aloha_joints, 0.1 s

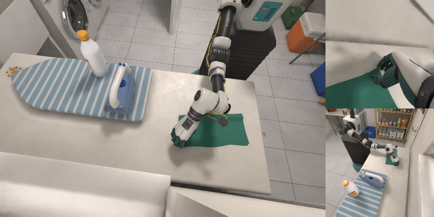R joints 66 6 49 -14 -67 40, 761 -338 27, 17 8 -98, 77 -64 8, 30, tips 15 24 124, 21 69 125, 4 70 125, -12 70 122, -27 72 109. Torso joints 210. Camera 943 -436 709, -44 -3 -90, -13 99 3
[1.160, 0.103, 0.853, -0.251, -1.161, 0.699, 0.32, 0.015, 0.024, 0.124, 0.021, 0.069, 0.125, 0.004, 0.070, 0.125, -0.012, 0.070, 0.122, -0.027, 0.072, 0.109, 0.210]

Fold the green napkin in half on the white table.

[1.232, 0.116, 0.721, -0.249, -1.097, 0.701, 0.38, 0.015, 0.020, 0.124, 0.021, 0.073, 0.125, 0.004, 0.073, 0.125, -0.012, 0.073, 0.122, -0.027, 0.075, 0.109, 0.210]
